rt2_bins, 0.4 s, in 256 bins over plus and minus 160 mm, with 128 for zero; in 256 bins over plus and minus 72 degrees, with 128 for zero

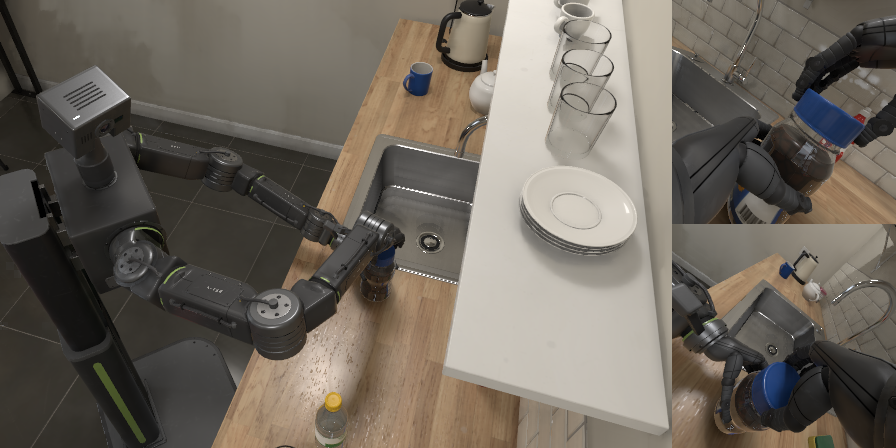R 576 -285 162, 0 -1 -100, 85 52 -1, 58, tips 12 8 104, 19 78 106, 3 79 105, -11 73 102, -23 74 92. L 580 -286 80, -9 -96 -26, -100 9 -1, 71, tips 12 1 105, 17 -86 105, 4 -79 106, -10 -79 102, -23 -81 89. Camera 59 -933 1184, 34 57 -75, 88 -48 4

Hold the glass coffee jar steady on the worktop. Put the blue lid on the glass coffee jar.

0 129 130 128 128 128 51 118 128 125 130 129 130 129 128 129 128 128 128 128 128 128 128 128 128 128 128 128 128 79 128 128 128 128 128 128 128 128 128 128 128 128 128 128 128
